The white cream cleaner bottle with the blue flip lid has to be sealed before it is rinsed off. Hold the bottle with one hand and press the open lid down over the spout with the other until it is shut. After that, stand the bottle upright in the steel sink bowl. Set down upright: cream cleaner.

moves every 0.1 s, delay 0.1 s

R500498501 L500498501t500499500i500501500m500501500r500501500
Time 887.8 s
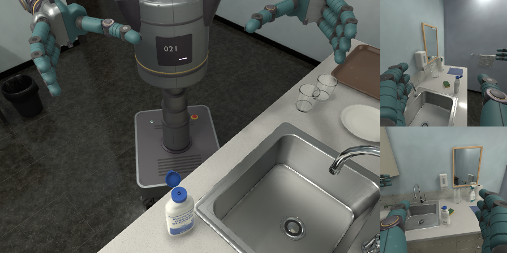C548 R440609405565507424424506435202t500381732i537616735m500616735r463616735e367494493 L569604421457507410410503543202t500620732i537383734m500383734r463383734e602492536

Rt500506500i500494500m500494500r500494500 L499499500t500494500i500506500m500506500r500506500
Rt500511500i500489500m500489500r500489500 L498500499t500488500i500512500m500512500r500512500
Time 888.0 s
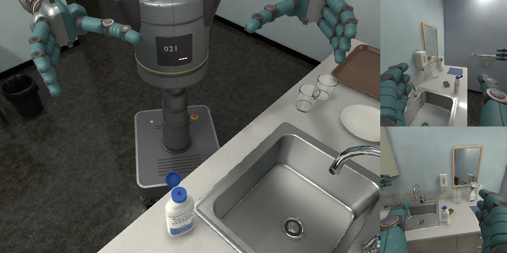C548 R440609405565507424424506435202t500381732i537616735m500616735r463616735e367494493 L569604421457507410410503543202t500619732i537384735m500384735r463384735e602492536

Rt500511500i500489500m500489500r500489500 L495503495502502499500t500489500i500512500m500512500r500512500
R500500501t500509499i500489499m500489499r500489499 L492506489505503497500t500491500i500511500m500511500r500511500
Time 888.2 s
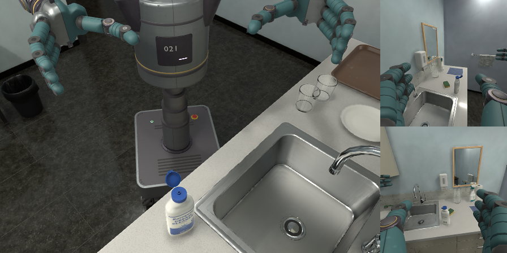C548 R440609405565507424424506435186t500391732i537605735m500605735r463605735e367494493 L568605420456508410410503544185t500609732i537395735m500395735r463395735e602493535

R500501499500500501500t500507499i500489499m500489499r500489499 L486511480507505496500t500493500i500511500m500511500r500511500
R501502497501500501500t500506500i500489500m500489500r500489500 L481516473510507495500t500494500i500511500m500511500r500511500
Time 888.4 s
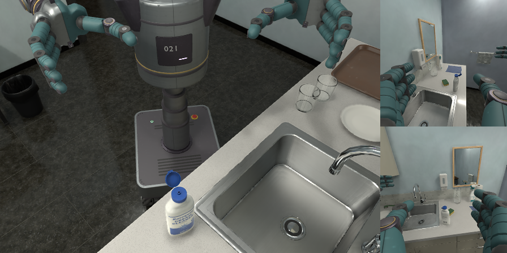C548 R440609405565507424424506435177t500395732i537600735m500600735r463600735e367494493 L566607417454512412411503546177t500605732i537400735m500400735r463400735e601492535

R503505494502500502500t500507500i500488500m500488500r500488500 L478520467512508493500t500494500i500509500m500509500r500509500
R505508492503500503500t500508500i500487500m500487500r500487500 L476522463514509492500t500493500i500504500m500504500r500504500
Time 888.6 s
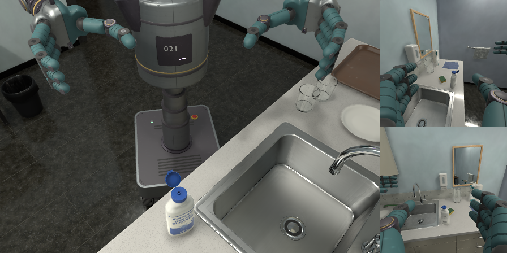C548 R440610404565509424424506435167t500398732i537593735m500593735r463593735e367494493 L561612410449520416415502552166t500602733i537407735m500407735r463407735e601493531

R507511489504500504500t500508500i500488500m500488500r500488500 L475523462515509491500t500492500i500503500m500503500r500503500
R509513486505499506500t500509499i500488500m500488500r500488500 L475524462515509491500t500501500
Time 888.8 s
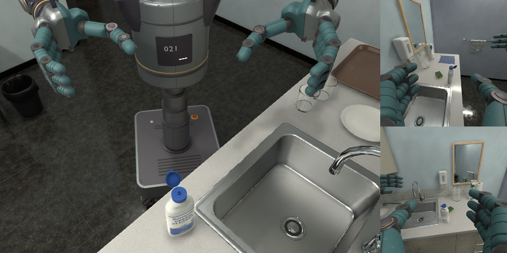C548 R442613402565512425424506435153t500403732i537584734m500584734r463584734e368495491 L556618402444531423419501559160t500597733i537410735m500410735r463410735e599493526

R511516482506499507500t500509499i500488500m500488500r500488500 L476525462514509491500t500493501i500507500m500507500r500507500
R512519480507500507500t500510500i500488500m500488500r500488500 L476526462514510491500t500497499i500501500m500501500r500501500
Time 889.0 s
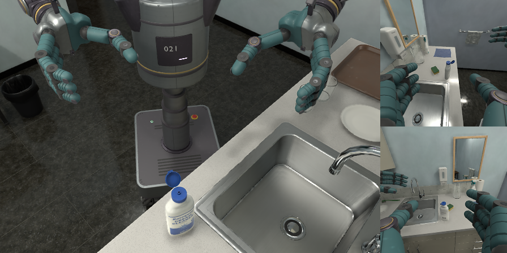C548 R444616398565517426424505435140t500409732i537577734m500577734r463577734e369494490 L550624394440542432424498565157t500597733i537411735m500411735r463411735e598495519

R513522478508500508500t500511500i500488500m500488500r500488500 L476527462513510491500t500494500i500502500m500502500r500502500
R514523477509500509500t500512500i500488500m500488500r500488500 L476529463512509491500t500499499i500497500m500497500r500497500
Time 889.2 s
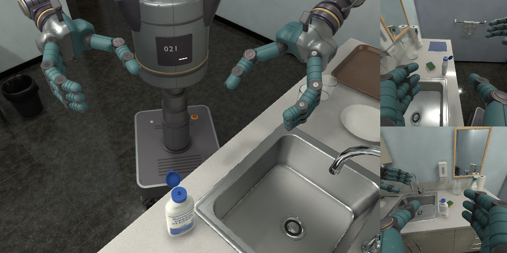C548 R447621393564524427425505435127t500414732i537570734m500570734r463570734e372495487 L544631386437552442431495572151t500592733i537414735m500414735r463414735e596498510

R515523475509500510500t500512500i500488500m500488500r500488500 L475531465510509491500
R515523475509500510500t500512500i500488500m500488500r500488500 L475533467508509492500
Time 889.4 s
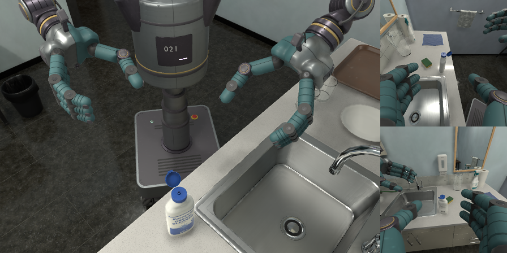C548 R450627387563532430425504434113t500421732i537562734m500562734r463562734e374495484 L539638378435560453436492577151t500591732i537413735m500413735r463413735e591502498

R515523476508500510500t500511500i500489500m500489500r500489500 L474535469506508493500
R515522476508501510500t500512500i500495500m500495500r500495500 L473536471503507494500
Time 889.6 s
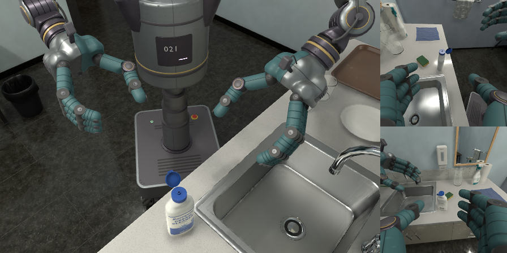C548 R453633382562541432425503434099t500428732i537555734m500555734r463555734e377495481 L534646371435566462443490581152t500592732i537412735m500412735r463412735e585507486

R514521478508501509500t500512500i500496500m500496500r500496500 L472536473500506495500
R513519480507500509500t500512500 L471536474498505496500e475533461
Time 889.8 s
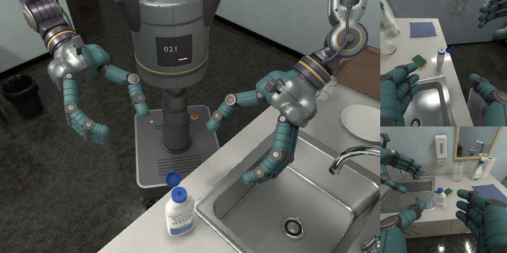C548 R456639376559548435425502434088t500435732i537551734m500551734r463551734e381496477 L527655365435569469448489585152t500592732i537411735m500411735r463411735e579514475

R512516482506500508500t500512500 L470536475496504497500
R510514484506501507500t500503500i500497500m500497500r500497500 L469535476495504498500
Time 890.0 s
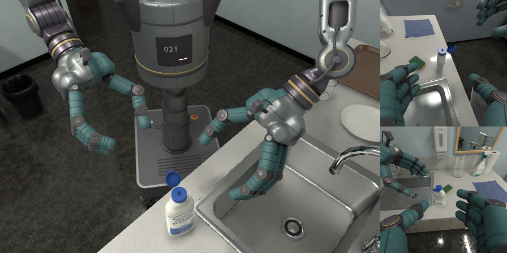C548 R459644371556555438425501433080t500442732i537550735m500550735r463550735e384497473 L521663359435570472452491587152t500592732i537411735m500411735r463411735e574522467

R508512488505501506500t500509498i500493499m500493499r500493499 L473532479495503498500
R507509491503500504500t500501500i500499500m500499500r500499500 L475528481495502498500
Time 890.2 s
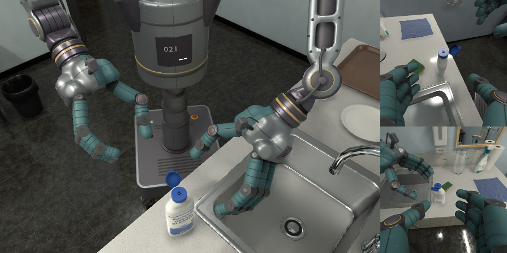C548 R461648368554560441425501434075t500445732i537548734m500548734r463548734e387498470 L514671353434570473456493590152t500592732i537411735m500411735r463411735e569530460

R505505493502500503500t500509499i500498500m500498500r500498500 L480521485495500498500
R503503496t500500501i500503501m500503501r500503501 L485514490495500499500
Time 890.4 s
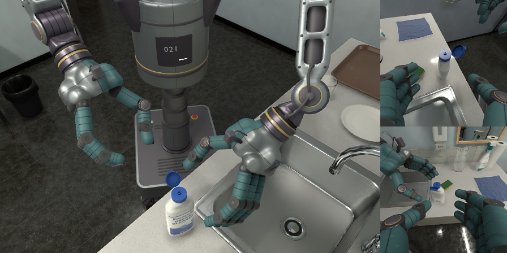C548 R462650366552563442426501433070t500448731i537546734m500546734r463546734e389499468 L509677349434570472458496591152t500592732i537411735m500411735r463411735e566536455

R502500499500501502500i500503500m500503500r500503500e502504494 L492507495
R501499501e501504496 L498503499
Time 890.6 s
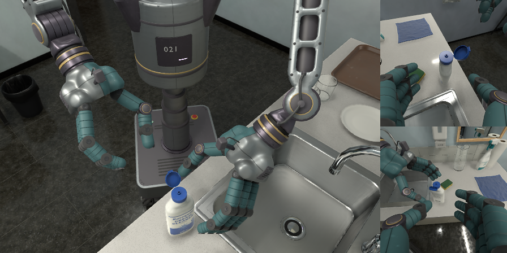C548 R463651364551564443425500434070t500450732i537548735m500548735r463548735e389500467 L505681347435570471459499591152t500592732i537411735m500411735r463411735e564541453

Rt500499500i500501500m500501500r500501500e502503496 L500499501
R501499501500500500500
